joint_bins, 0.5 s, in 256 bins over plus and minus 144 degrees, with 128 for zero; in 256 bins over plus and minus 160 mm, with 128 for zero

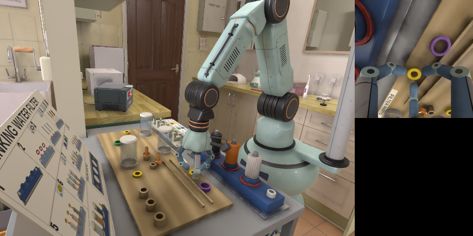R joints -5 14 121 -2 36 7, 378 33 22, 0 0 -100, 100 -2 0, 36, tips 0 -26 133, 23 13 133, -23 13 133. Torso joints 221. Base. Camera 719 475 382, -49 -82 -31, -87 50 6

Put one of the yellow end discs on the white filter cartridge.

128 129 128 128 127 128 38 128 131 128 125 126 128 130 126 128 128 128 128 128
